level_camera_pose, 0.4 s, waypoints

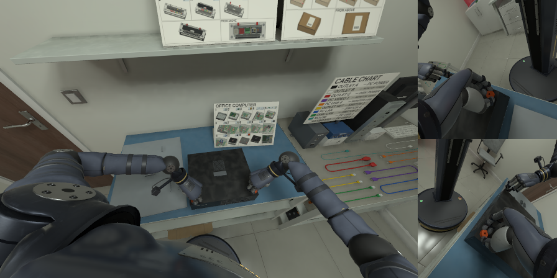R 226 677 251, 0 100 0, -95 0 -30, 11, tips 14 34 123, 24 61 125, 6 59 124, -10 40 62, -21 40 56. L -75 678 208, 0 100 1, -83 -1 56, 10, tips 16 -35 123, 24 -60 125, 6 -58 124, -10 -40 61, -21 -40 55. Base. Camera 787, 0 76 65, 100 0 0
R557669313500600500405500470011t500500500i500500500m500500500r500500500l500500500 L481669302500600501417499556010t500500500i500500500m500500500r500500500l500500500 B500500500

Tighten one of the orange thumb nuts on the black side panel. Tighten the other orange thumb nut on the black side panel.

R556669312501600500417500556000t504522491i498490496m499493496r500501496l500501497 L481669302500600500493500600000t500479492i498513496m500510496r500499496l500499497
